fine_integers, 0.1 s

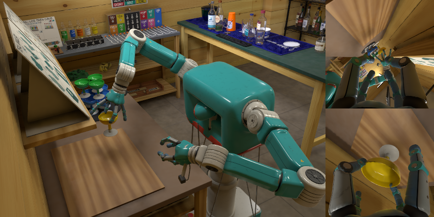R 543 -143 198, 47 -3 -88, 5 100 -1, 75, tips 0 -46 123, 82 0 119, 0 43 123, -78 0 121. L 440 214 210, 39 -88 -28, 91 41 -2, 36, tips 0 24 123, 25 0 123, 0 -25 123, -25 0 123. Base. Camera 802 993 871, -37 -79 -49, -89 45 -5
54337,-14323,19756,601,26462,-240,7535,0,-4593,12324,8217,0,11886,0,4282,12324,-7789,0,12053,44031,21409,21049,10352,16280,-8007,3590,0,2444,12340,2474,0,12291,0,-2487,12318,-2478,0,12326,0,0,0

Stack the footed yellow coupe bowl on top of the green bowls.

53592,-20714,21811,1640,26434,-504,6085,0,-3560,12228,7817,0,12086,0,2777,12116,-7499,0,12158,44012,21389,21064,10354,16286,-7993,3603,0,2452,12340,2467,0,12371,0,-2496,12314,-2442,0,12331,-1,1,1
